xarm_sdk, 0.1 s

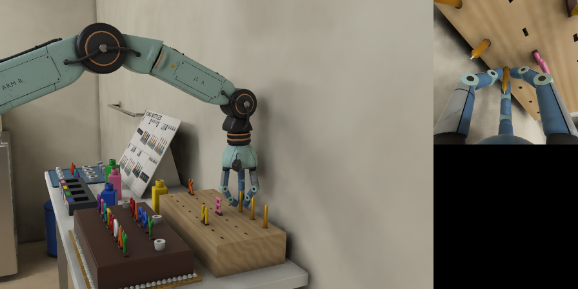R 673 -21 108, 6 0 -100, -46 89 -3, 14, tips 0 -14 147, 14 8 147, -14 8 147. Base. Camera 175 -924 433, 42 89 -17, 91 -42 2
arm.set_servo_cartesian([673.2, -20.7, 107.6, -178.3, 3.2, -152.3])
arm.set_gripper_position(86)
arm.move_thumb(0.0, -13.8, 147.0)
arm.move_index(13.7, 8.2, 146.5)
arm.move_middle(-13.6, 7.9, 146.7)
base.move(0.0, 0.0, 0.0)

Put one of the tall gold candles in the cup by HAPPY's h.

arm.set_servo_cartesian([673.2, -20.7, 105.4, -178.3, 3.3, -152.3])
arm.set_gripper_position(30)
arm.move_thumb(0.0, -8.0, 147.1)
arm.move_index(9.8, 5.2, 146.5)
arm.move_middle(-8.6, 4.9, 146.8)
base.move(0.0, -0.1, 0.0)
